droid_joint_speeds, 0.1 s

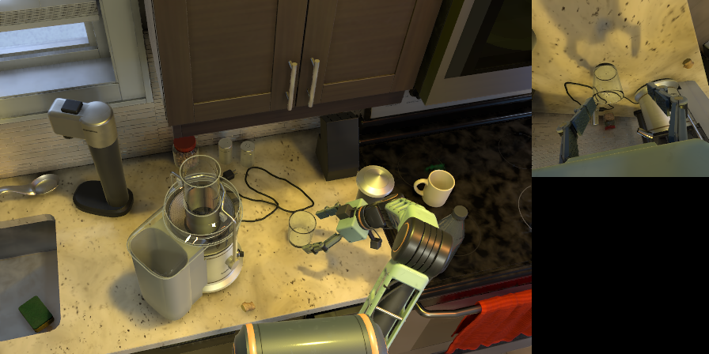R joints 55 32 23 112 41 47 -120, 501 -120 120, 38 53 -76, -81 58 1, 110. Torso joints 429. Base. Camera -301 304 1553, 57 -19 -80, -26 -97 5

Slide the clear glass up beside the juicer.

[-0.01, 0.00, 0.00, 0.00, 0.00, -0.01, 0.01, 0.21, 0.000, 0.025, -0.021, -0.01]
